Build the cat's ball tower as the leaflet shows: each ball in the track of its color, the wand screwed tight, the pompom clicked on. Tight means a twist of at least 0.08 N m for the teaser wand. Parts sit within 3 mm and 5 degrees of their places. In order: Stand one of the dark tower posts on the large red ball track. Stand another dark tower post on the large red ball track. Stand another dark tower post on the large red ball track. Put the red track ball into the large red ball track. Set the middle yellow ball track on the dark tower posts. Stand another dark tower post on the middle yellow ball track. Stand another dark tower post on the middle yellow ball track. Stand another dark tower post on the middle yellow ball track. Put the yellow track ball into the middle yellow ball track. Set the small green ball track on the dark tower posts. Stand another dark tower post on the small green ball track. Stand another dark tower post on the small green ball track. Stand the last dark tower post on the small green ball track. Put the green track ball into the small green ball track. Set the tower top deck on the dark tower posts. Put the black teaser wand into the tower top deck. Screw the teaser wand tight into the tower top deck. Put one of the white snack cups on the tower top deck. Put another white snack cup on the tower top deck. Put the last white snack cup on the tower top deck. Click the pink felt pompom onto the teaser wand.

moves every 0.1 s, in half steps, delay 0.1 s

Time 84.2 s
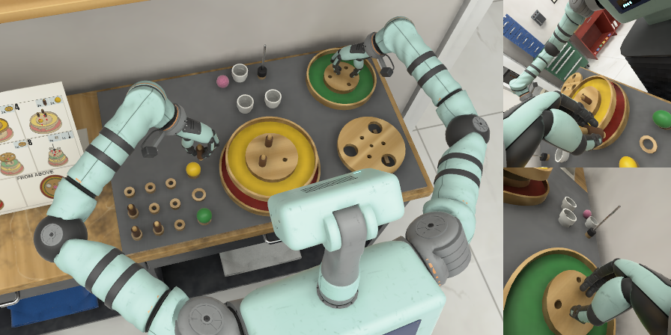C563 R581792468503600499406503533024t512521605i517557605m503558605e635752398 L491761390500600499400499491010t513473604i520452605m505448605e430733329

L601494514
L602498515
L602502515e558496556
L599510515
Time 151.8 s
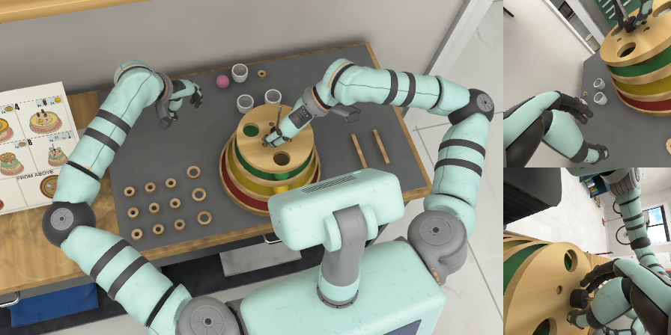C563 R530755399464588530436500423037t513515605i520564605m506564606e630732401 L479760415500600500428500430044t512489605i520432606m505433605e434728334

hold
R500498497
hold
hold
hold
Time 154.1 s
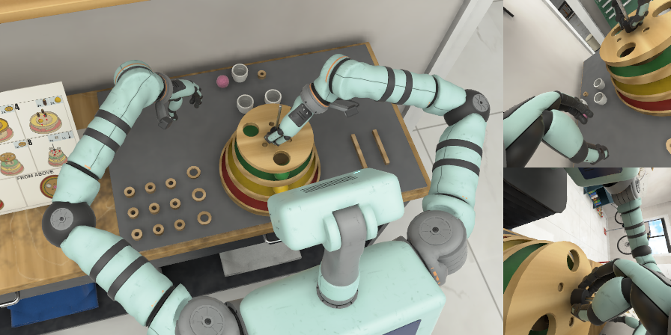C563 R530755400463588529437500422019t512524604i520556605m505555605e629734401 L479759415500600500428500430044t512489605i520432606m505433605e434728334

R498500494500564500500
R496500495500574500500
R496500495500576500500
R495500497500576500500
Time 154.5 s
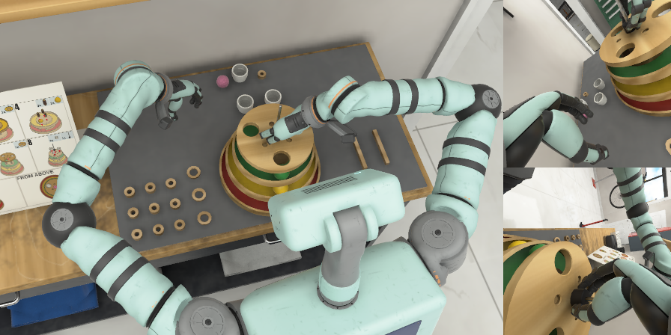C563 R530755399482588543408500461019t512524604i520555605m505555605e631727400 L479759415500600500428500430044t512489605i520432606m505433605e434728334

R495500497500576500500
R495500497500576500500
R494500500500576500500
R494500500502576499500
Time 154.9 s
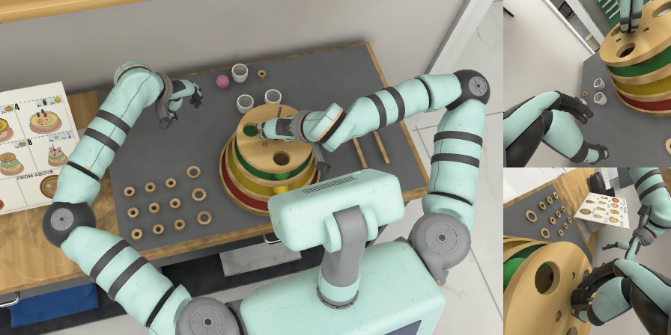C563 R530755399508589546402500518019t512523604i520555605m505554605e620717401 L479759415500600500428500430044t512489605i520432606m505433605e435728334

R494500500500578497500t504516495
R496500501500578497500
R497500503502578499500
R497500503502576499500
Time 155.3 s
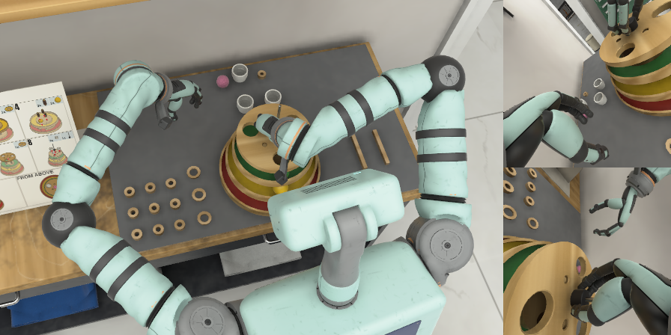C563 R529756399532589533428500570019t512523604i520555605m505554605e602702398 L479759415500600500428500430044t512489605i520432606m505433605e435728334

R498500501500576497500
R500500503500578497500
R500500503500578500500e428472456
R500500503500576500500
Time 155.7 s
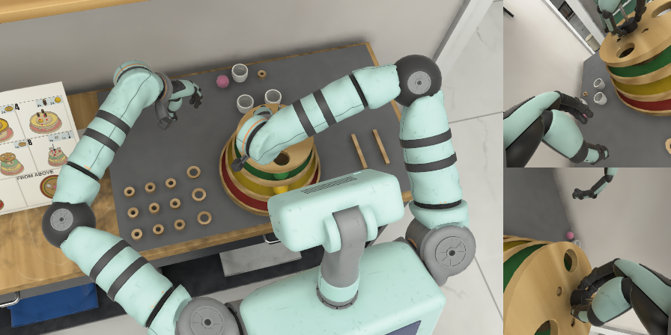C563 R529755400546588509480500598019t512523604i520555605m505554605e584689387 L479759415500600500428500430044t512489605i520432606m505433605e435728334

R501500504499576498500
R503498503499568498500
R503498500500552500500
R503500500500532500500
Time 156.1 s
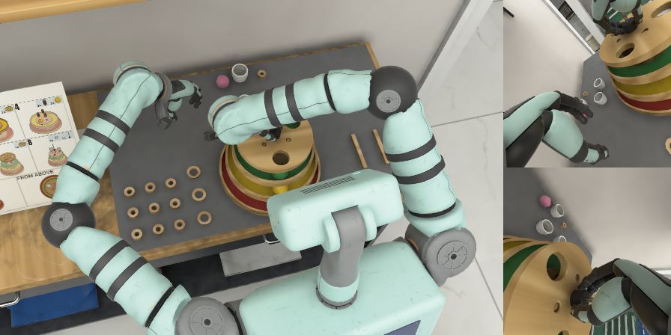C563 R529755400544588485533500595019t512523604i520555605m505554605e572685378 L479759415500600500428500430044t512489605i520432606m505433605e434729334

R502500499500514500500
hold
hold
hold
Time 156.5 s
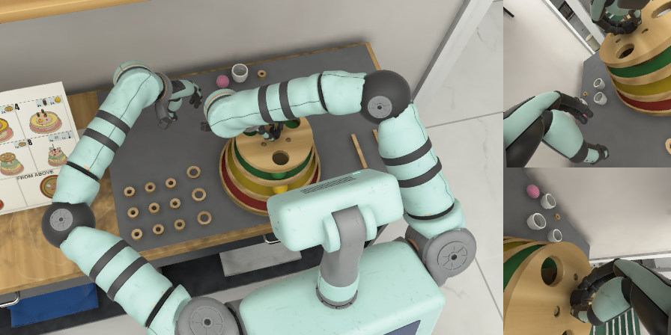C563 R529755400542589481542500591019t512523604i520555605m505554605e568685376 L479759415500600500428500430044t512489605i520432606m505433605e434729334

hold
hold
hold
hold
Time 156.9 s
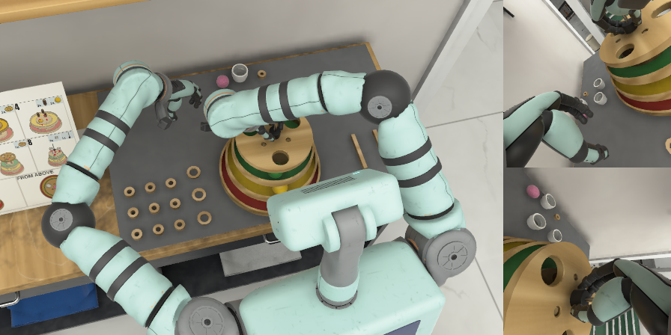C563 R529755400542589481542499591019t512523604i520555605m505554605e568685376 L479759415500600500428500430044t512489605i520432606m505433605e434729334

Rm500494498
Rt502508498i499496499m500497499
R503500497499496498500t500499500i500501500m500499500
R503498497499492498500m500501500
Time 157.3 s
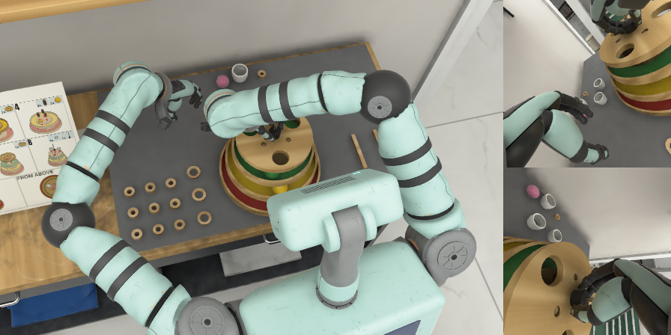C563 R529755400542589481542499591020t512522604i520555605m505554605e568685376 L479759415500600500428500430044t512489605i520432606m505433605e434729334

R502498496497486500500t500499500i500502500m500502500e509510516
R500498494498470501500t500499500i500502500m500503500
R502496496500452500500t500497500i500503500m500503500
R502496493500432500500t500493500i500507500m500508500
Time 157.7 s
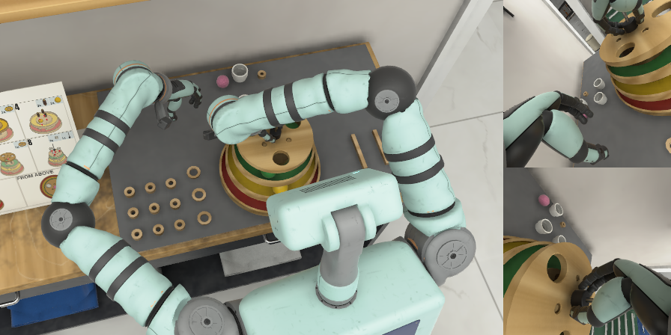C563 R529755400545588488525500597024t512520604i520557605m505557605e571685378 L479760415500600500428500430044t512489605i520432606m505433605e434729334

R504498489498416501500e570528558
R505496490498408501500t501496500m500505500e579548569
R506498495500406500500
R506500495500408500500
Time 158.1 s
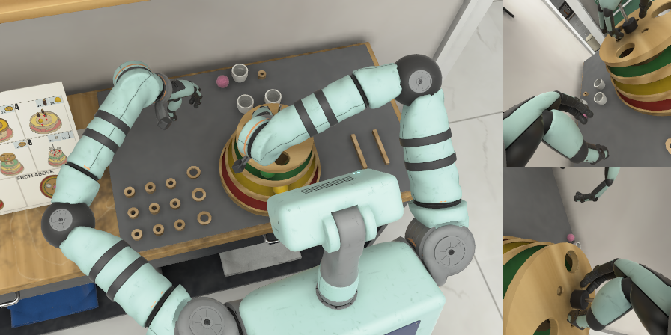C563 R529755399543588518461500592037t512514604i520564605m505564605e585690388 L479759415500600500428500430044t512489605i520432606m505433605e434728334

R508498494500408500500
R509498495500408500500
R510500497499408498500
R510500497499408498500
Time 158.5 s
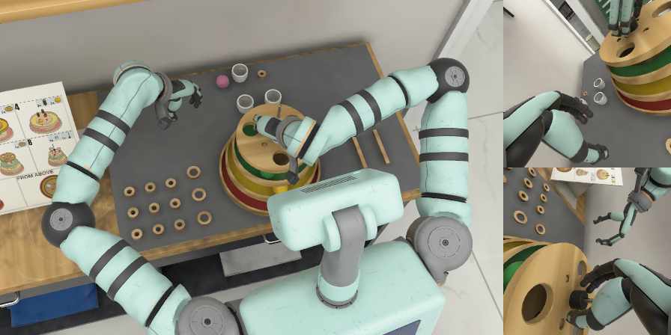C563 R529755399521588542410500544037t513514604i520564605m505564605e606707400 L479759415500600500428500430044t512489605i520432606m505433605e434728334

R509500498498408501500
R508500501498406501500
R507500502498406501500
R507498502498406501500
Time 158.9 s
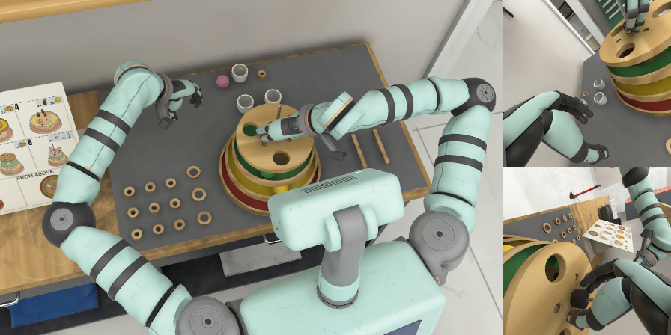C563 R530755399489588546403501474037t513514604i520564605m505564605e626723401 L479759415500600500428500430044t512489605i520432606m505433605e434728334

R505498503497410500500
R503498503497426500500
R500498500497446503500
R500498500498472501500
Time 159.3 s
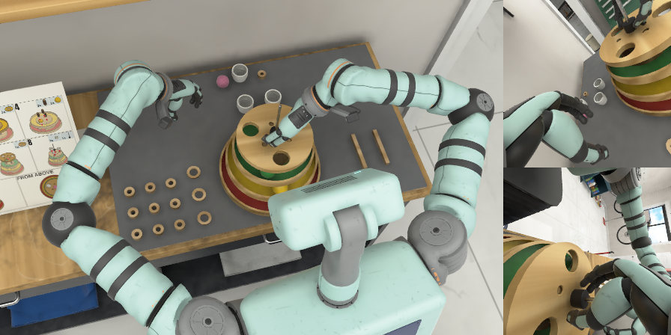C563 R530755400464588531436501423037t513514604i520564605m505564605e630732401 L479759415500600500428500430044t512489605i520432606m505433605e434728334

hold
hold
hold
R500498497t500503500i500497500m500497500
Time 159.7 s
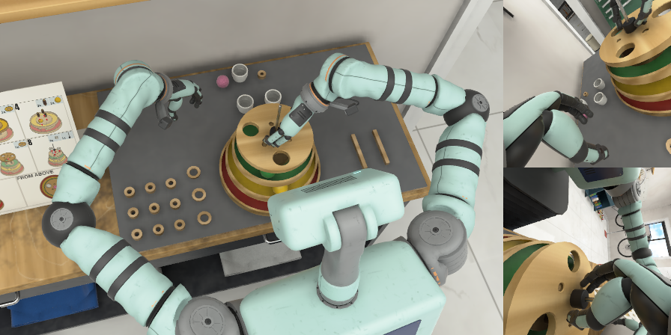C563 R530755400462588528442500419037t513514604i520564605m505564605e628734402 L479759415500600500428500430044t512489605i520432606m505433605e434728334

Rt500506500i500494500m500495500
Rm500495500
Rt500505500i500494500m500495500
Rt500504500i500494500m500495500
Rt500504500i500494500m500495500
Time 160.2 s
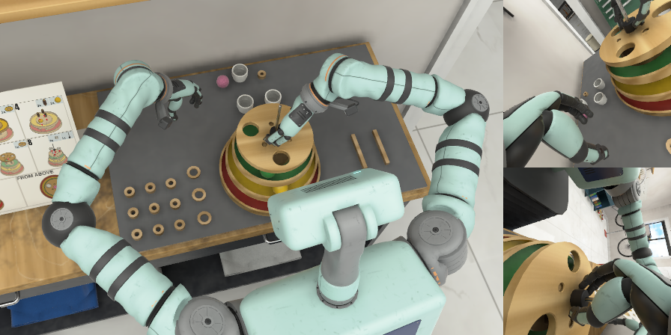C563 R530755399462588528442500419026t513520604i520558606m505559605e628734402 L479759415500600500428500430044t512489605i520432606m505433605e434728334

Rt500504500i500499500m500495500
Rt500501500i499498500m500499500
Rt500507498i499495498m500497498
Rt501513496i499491497m500495497
R502498499500502500500t501517495i499490497m500492497
R500498497500516500500
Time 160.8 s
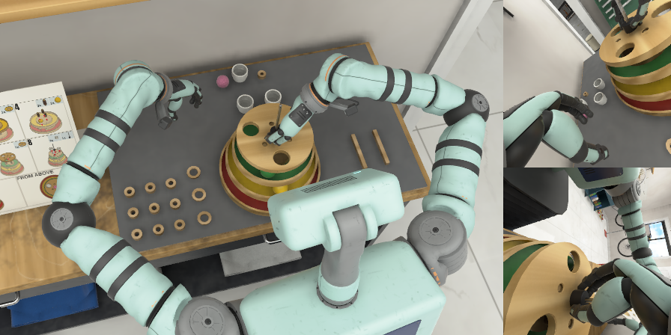C563 R530755399462588528441500419019t513522604i521554605m505555605e628734402 L479759415500600500428500430044t512489605i520432606m505433605e434728334

R499498496500534500500
R498500494500554500500
R498500494500568500500
R496500495500574500500e492466499
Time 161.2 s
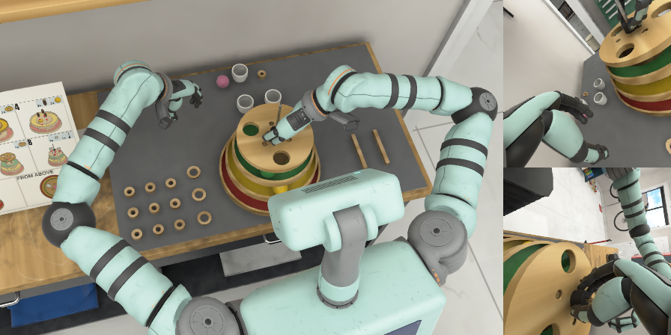C563 R530755399473588538419500442019t512523604i521554605m506554605e631730400 L479759415500600500428500430044t512489605i520432606m505433605e434728334

R495500497500576500500
R495500497500578500500
R496500498500578500500
R496500498500576500500t504516495
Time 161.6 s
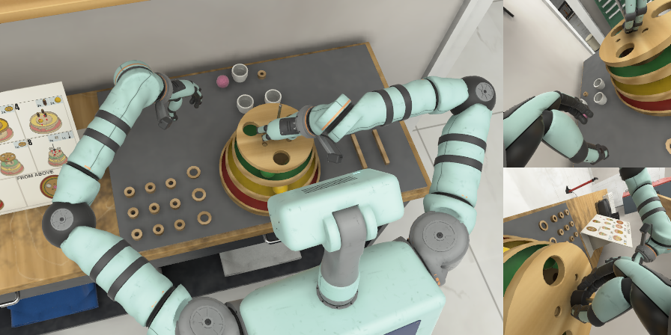C563 R530756399498589546400500497019t512523604i521554605m506554605e625721401 L479759415500600500428500430044t512489605i520432606m505433605e434729334

R496500498502576499500
R496500501502578499500
R496500501502578499500
R497500500500576497500
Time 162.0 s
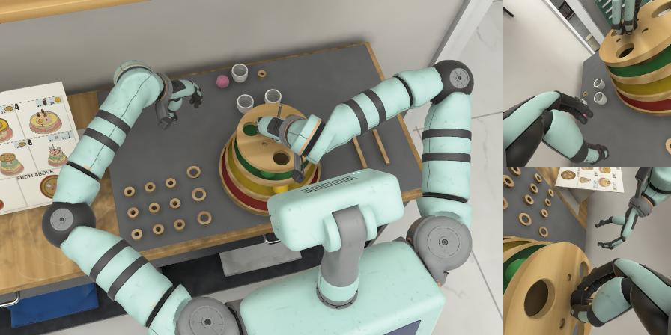C563 R529756400524589540415500553019t512523604i521554605m506554605e609709400 L479759415500600500428500430044t512489605i520432606m505433605e434729334

R498500501500576497500
R498500501502578499500
R500500503502578499500
R500500503499576498500
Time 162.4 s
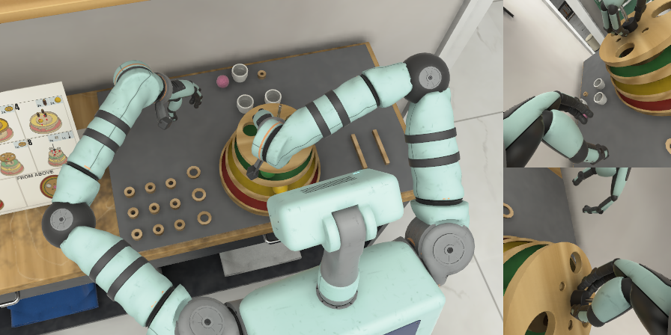C563 R529756400542588520459500591019t512523604i521554605m506554605e591694392 L479759415500600500428500430044t512489605i520432606m505433605e434729334

R500500503499576498500
R503500503500578500500e434486459
R504500502500574500500
R504500502500560500500
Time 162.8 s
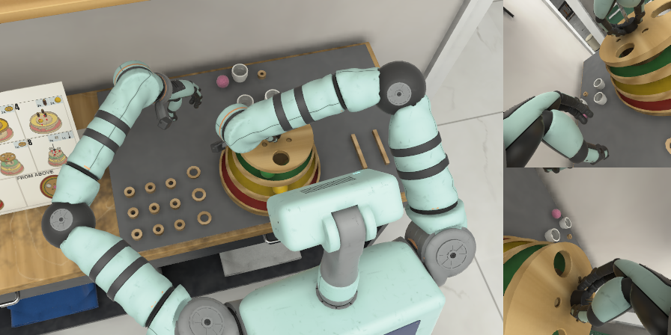C563 R529756400546588492516500599019t513523604i521554605m506554605e576686381 L479759415500600500428500430044t512489605i520432606m505433605e434729334

R503500500500544500500
R502498499499522498500
R503500497499506498500
R502500496
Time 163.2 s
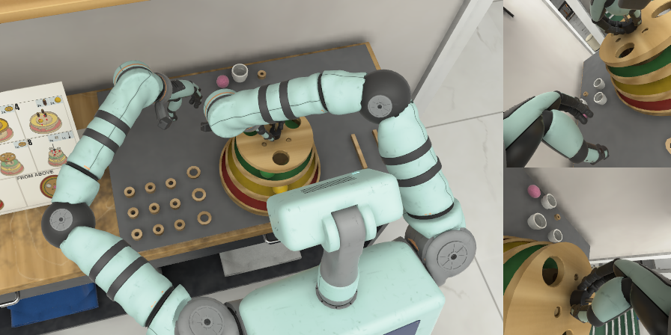C563 R529756400543588480542500591019t513523604i521554605m506554605e569685376 L479759415500600500428500430044t512489605i520432606m505433605e434729334

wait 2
Rt503511497i499494498m500495498
R503500497498498501500t501503500i500499500m500499500
R502498496498492501500t500499500i500501500m500501500
R502498496499486498500t500499500i500502500m500502500
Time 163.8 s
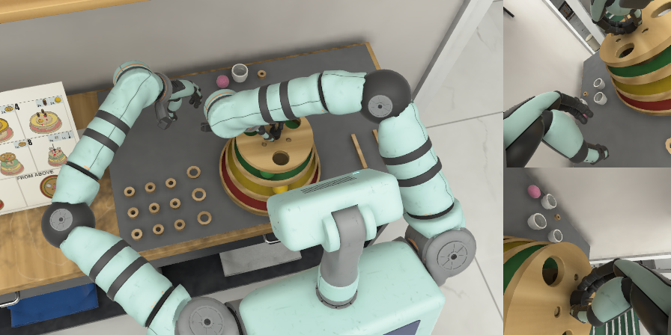C563 R529755400543588481541500591020t513522604i521554606m506555605e569685376 L479759415500600500428500430044t512489605i520432606m505433605e434729334

R502498496499470498500t500498500i500502500m500502500e518508521
R502498493500452500500t500498500i500502500m500502500
R504496492500432500500t500494500i500508500m500507500
R504496492498416501500i499508500m500507500e566530557
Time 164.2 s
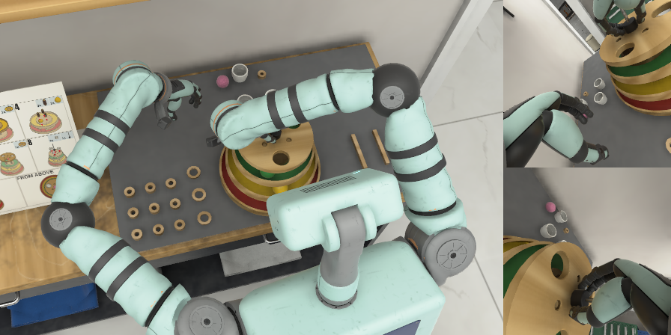C563 R529756400547588494513500599025t513520604i521557606m506558605e573685379 L479759415500600500428500430044t512489605i520432606m505433605e434728334

R504496492498408501500i499506500e581546568
R505498493498408501500e585560567
R506498495500408500500e591574564
R508500494500408500500
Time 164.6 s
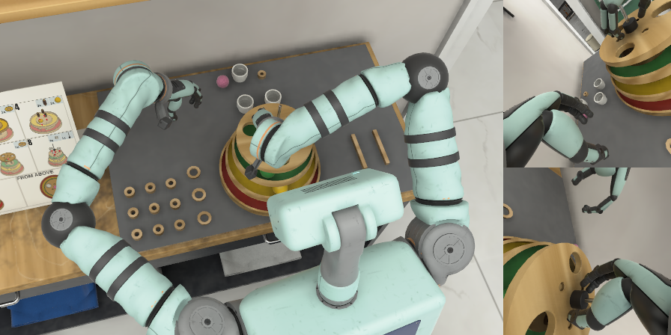C563 R529755399539588525445500584037t513515604i520564606m506564605e590693392 L479760415500600500428500430044t512489605i520432606m505433605e434728334

R509498495500408500500
R510500497500408500500
R510500497500408500500
R509500498497406500500
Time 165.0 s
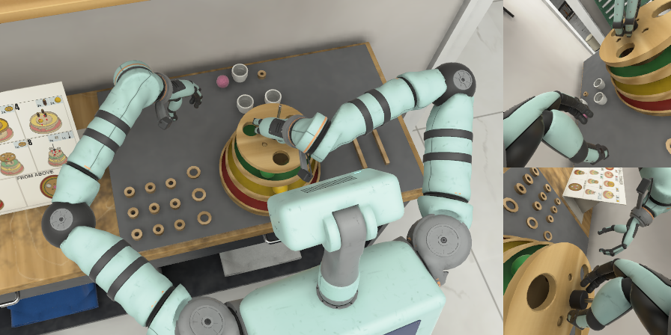C563 R529755399513588545404500528037t513515604i520564606m506564605e612712401 L479759415500600500428500430044t512489605i520432606m505433605e434728334

R508500501497406500500
R507498502498406501500
R507498502498406501500
R505498503498410501500
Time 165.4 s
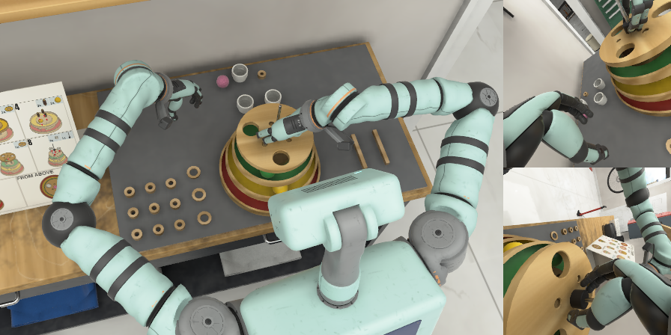C563 R530755399481588543410501457037t513515604i520564606m506564605e629726400 L479759415500600500428500430044t512489605i520432606m505433605e434728334

R503498503497428503500
R500498500496448501500
R499498498497470500500
hold
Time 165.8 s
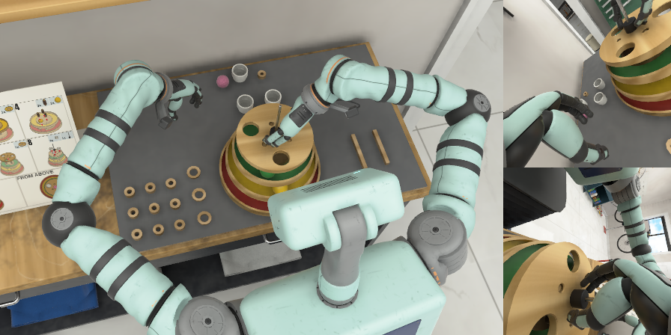C563 R530755400462588528440500420037t513515604i520564606m506564605e629734401 L479759415500600500428500430044t512489605i520432606m505433605e434728334

hold
hold
Rt500505500i500494500m500495500
R502498499
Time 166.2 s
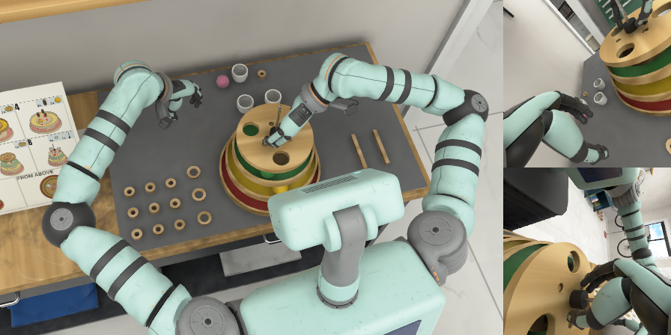C563 R530755399461588527442499419037t513515604i520564606m506564605e628734402 L479759415500600500428500430044t512489605i520432606m505433605e434728334

Rt500505500i500494500m500495500
Rt500504500i500494500m500495500
Rt500504500i500494500m500495500
Ri500494500m500495500
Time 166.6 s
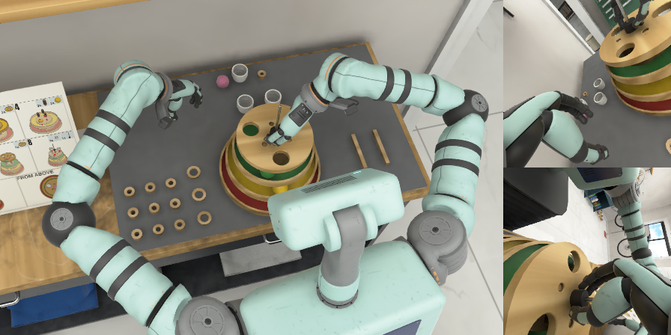C563 R530755399462588527442499419024t513520604i520557606m506558605e628735402 L479759415500600500428500430044t512489605i520432606m505433605e434728334

Rt500499500i500498499m500494500
Rt500502499i500496499m500498499
Rt500509498i499494498m500497498
Rt501516496i499492498m499495497
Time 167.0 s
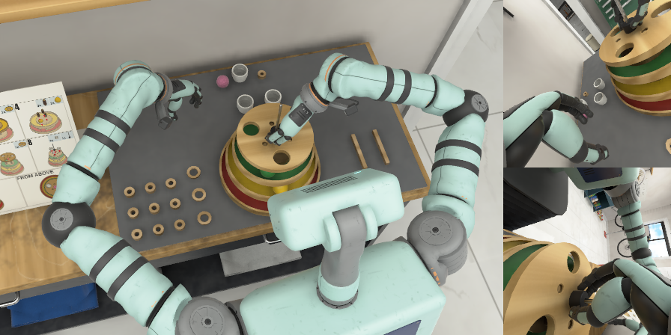C563 R530755399462588527442499419021t513520604i520554606m506554606e628734402 L479759415500600500428500430044t512489605i520432606m505433605e434728334

R500498497502510499500t501513497i499494498m499496498
R499498496502526499500i499493498m500495498
R499500496500544500500
R498500494500562500500t502512497
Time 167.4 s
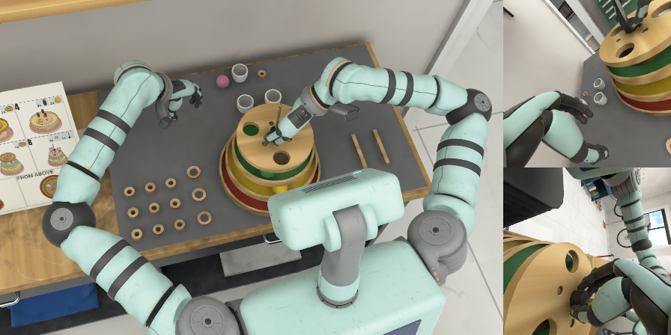C563 R530756399466588532431500428019t512522604i521554605m505554605e629733401 L479759415500600500428500430044t512489605i520432606m505433605e434728334

R496500495500572500500t502514496i498492498
R496500495500576500500t503515496m499494498
R496500495500576500500t503517496i498491498m499493498
R495500497501576502500i499491497
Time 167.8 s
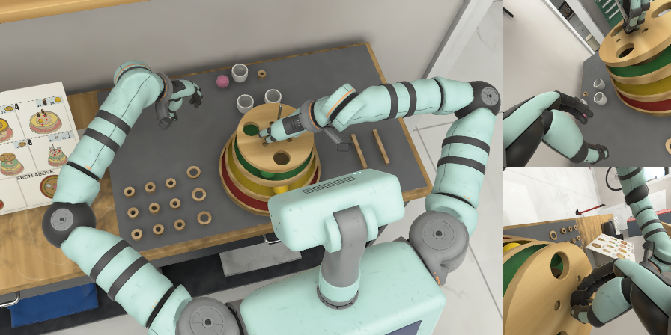C563 R530756399489589545403501474019t512522604i520554606m505554605e629724400 L479759415500600500428500430044t512489605i520432606m505433605e434728334

R494500500501578502500
R494500500500578500500
R494500500502576499500
R497500500502576499500
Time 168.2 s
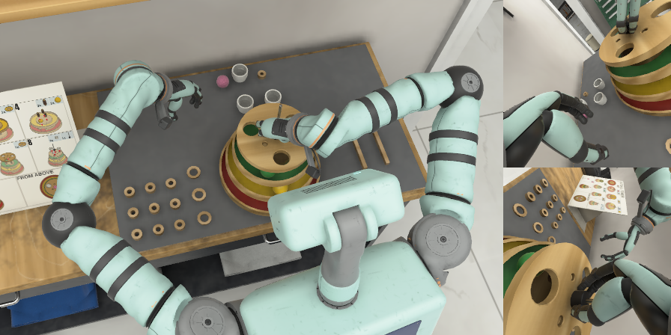C563 R529756399515589544405500533019t511522604i520553605m505554605e616714401 L479759415500600500428500430044t512489605i520432606m505433605e435728334

R497500500499578498500
R497500503500578497500
R498500501502578499500t505516495
R498500501502576499500
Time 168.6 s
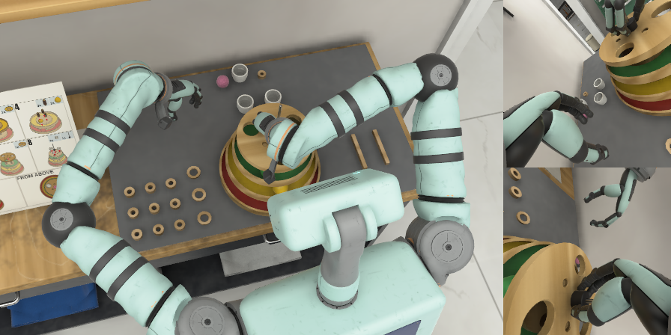C563 R529756400537589528440500580019t511522605i520553605m505554605e597699396 L479759415500600500428500430044t512489605i520432606m505433605e435728334

R500500503500576497500
R501500504499578498500e428472456
R503500503500578500500
R503500503500576500500
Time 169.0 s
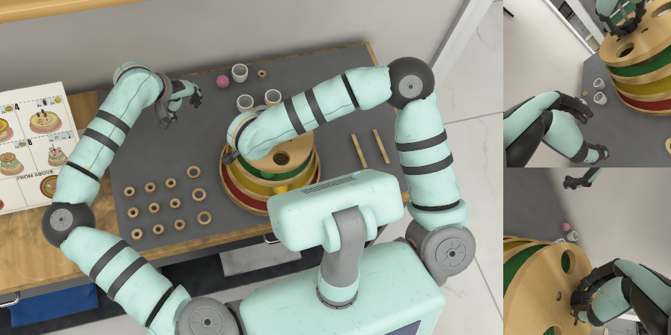C563 R529756400547588502494500600019t512522604i521553605m505554605e581688385 L479760415500600500428500430044t512489605i520432606m505433605e435728334

R503498500500568500500
R503498500500552500500
R502500499500532500500e474510494
R503500497500514500500
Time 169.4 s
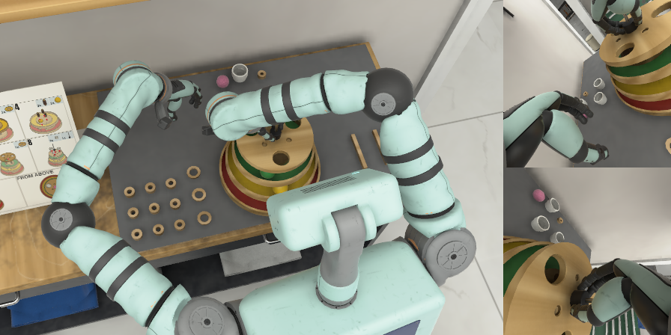C563 R529756400543589482539500592019t513523604i521554605m505554605e570685377 L479759415500600500428500430044t512489605i520432606m505433605e434729334

hold
R502500496
hold
Rt502508498i499495499m500496499
R502500496499498498500t500499500i500499500m500499500
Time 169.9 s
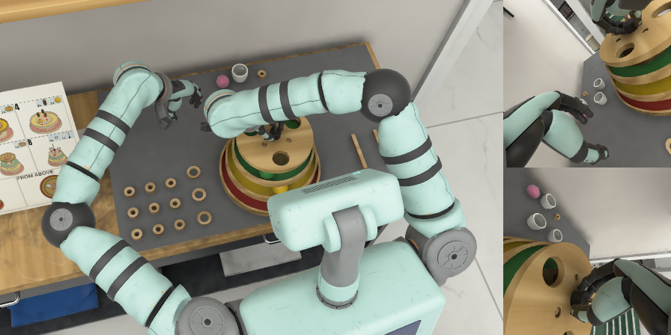C563 R529756400542589481542500591019t513523604i521554605m505554605e569686376 L479759415500600500428500430044t512489605i520432606m505433605e435728334

R502500496499494498500i500501500m500501500
R502498496499490498500t500499500i500502500m500502500
R502498496497478500500t500498500i500502500m500502500
R500496494498462501500t500497500i500503500m500503500
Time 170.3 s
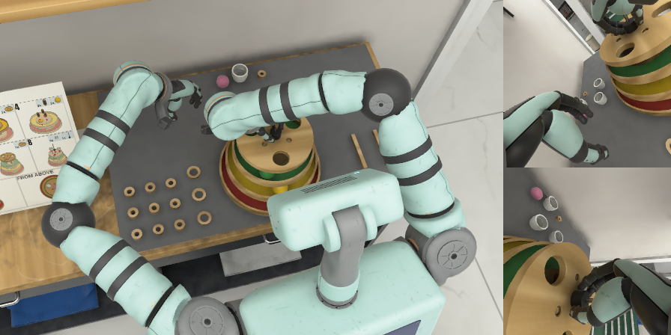C563 R529756400544588483537499593023t513521604i521556606m505556606e569686377 L479759415500600500428500430044t512489605i520432606m505433605e435728334

R502496493500442500500t500493500i500508499m500509499
R504496492500422500500t500495500m500509499e561522550
R505498490498410501500i499505500m500505500e574538563
R506498492498408501500e583552566
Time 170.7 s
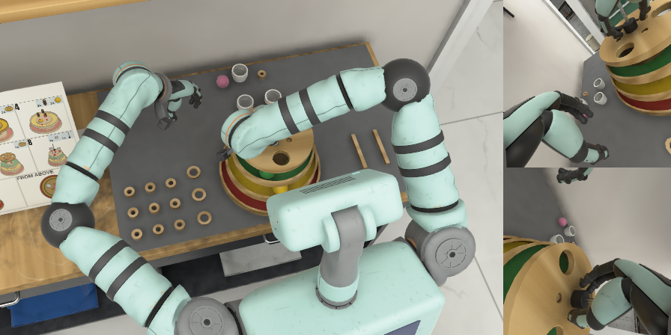C563 R529755399547588506487500599036t512515604i521563605m505565605e578687383 L479759415500600500428500430044t512489605i520432606m505433605e434728334

R506498495500408500500
R506498495500408500500
R508498494500408500500
R509500495500408500500
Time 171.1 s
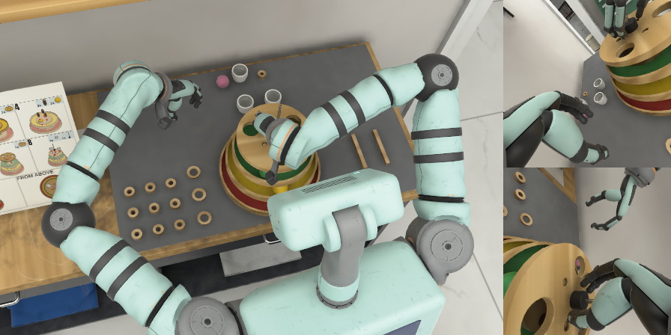C563 R529755399531588535425500566037t512515604i520564605m505564605e598700396 L479759415500600500428500430044t512489605i520432606m505433605e434728334

R510500497498408501500
R510500499497408500500
R510500499499408498500
R508500501500406500500
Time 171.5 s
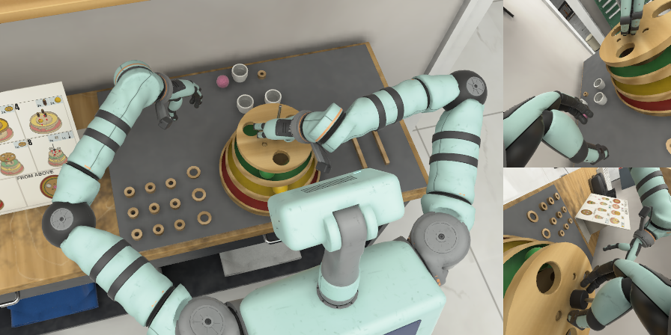C563 R530755399501588547400501501037t512515604i520564605m505564605e620718402 L479759415500600500428500430044t512489605i520432606m505433605e434728334

R507500502498406501500
R505498503496408501500
R503498503496418501500
R500498503498436501500
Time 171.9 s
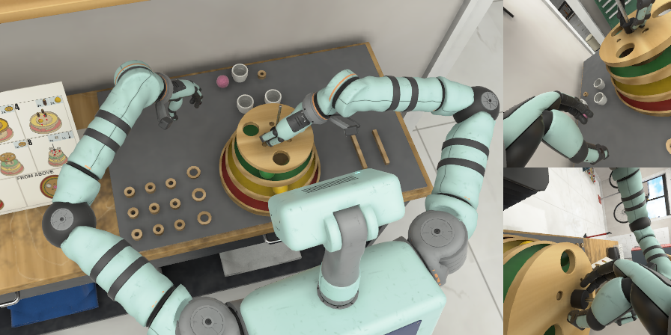C563 R531755399471588537423501436037t512515604i520564605m505564605e631729400 L479759415500600500428500430044t512489605i520432606m505433605e434728334

R500498500498460501500
R500498497497482500500
hold
hold
